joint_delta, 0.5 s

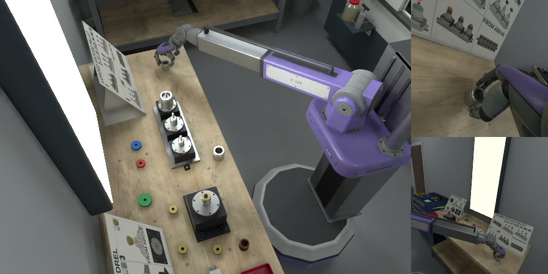R joints 52 82 303 18 -49 -30, 629 -656 888, 0 0 -100, 87 -50 0, 45, tips 15 18 122, 23 79 123, 6 76 123, -8 32 78, -18 32 70. Torso joints 697. Base. Camera 767 658 2092, -15 -56 -82, -97 26 0

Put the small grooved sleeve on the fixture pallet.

R500498500501503499494t500497500i500484500m500497501r500500500l501501500 B500500500
